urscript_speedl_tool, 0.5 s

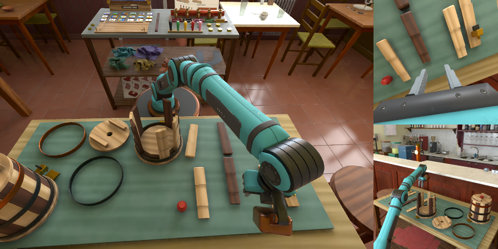R 220 521 178, 7 99 9, 99 -6 -13, 43. Base. Camera 661, 2 76 64, 100 -3 0

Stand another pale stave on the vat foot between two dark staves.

speedl(in_tool([-0.011, 0.163, 0.100, 0.10, -0.12, -0.25]), a=5)
rq_move(156)
set_base([0.000, 0.000, 0.000])
